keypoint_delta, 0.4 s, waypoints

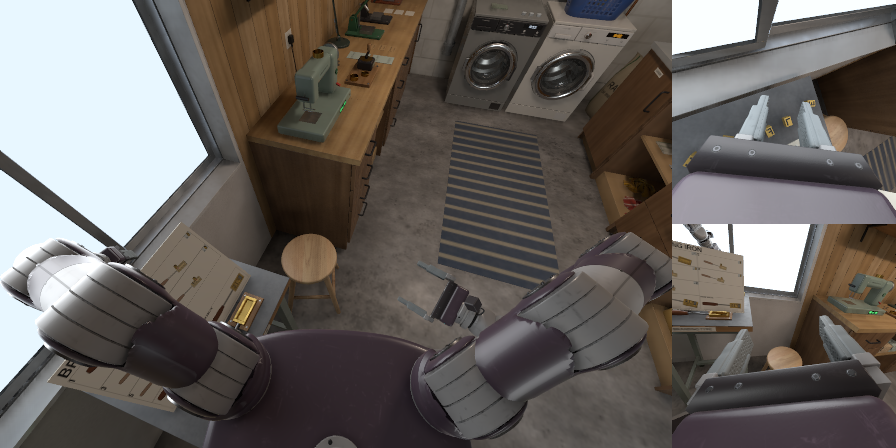R 198 646 276, -81 7 59, 52 -38 77, 94. L -637 716 374, -23 81 53, 74 -22 64, 43. Base. Camera 884, 0 81 58, 100 0 0

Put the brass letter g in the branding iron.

R500500500499500500499500500 L488589504512535451494506473 B500500500
